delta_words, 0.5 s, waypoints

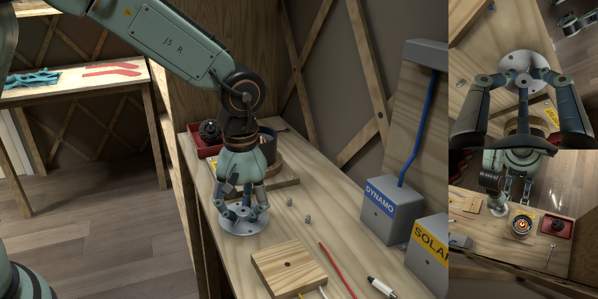R 11 421 512, 0 100 1, -70 0 71, 26, tips 0 -20 147, 19 11 146, -19 11 147. Base. Camera 442, -3 48 88, 100 6 0

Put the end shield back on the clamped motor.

R right 2 up 26 away 5 close 15t500512495i487492493m515491492
